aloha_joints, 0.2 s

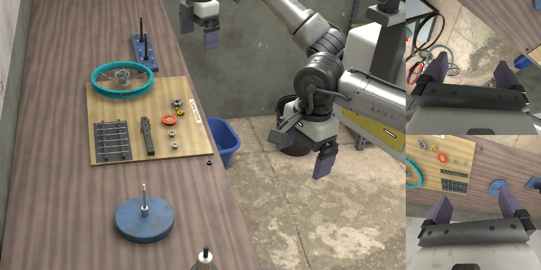R joints 150 54 -125 103 -55 100 -139, 435 -329 1244, 0 0 -100, 0 100 0, 94. L joints 122 32 -98 94 118 -97 62, 501 136 1205, 0 0 -100, 0 -100 0, 94. Torso joints 287. Base. Camera 1126 663 1830, -47 -65 -60, -83 56 5
[2.137, 0.558, -1.710, 1.640, 2.060, -1.702, 1.081, 1.00, 2.611, 0.934, -2.176, 1.791, -0.964, 1.737, -2.418, 1.00, 0.287, 0.000, 0.000, 0.000]

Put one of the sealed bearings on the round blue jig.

[2.138, 0.560, -1.711, 1.645, 2.061, -1.702, 1.084, 1.00, 2.613, 0.938, -2.176, 1.798, -0.963, 1.735, -2.414, 1.00, 0.287, 0.024, -0.009, 0.073]
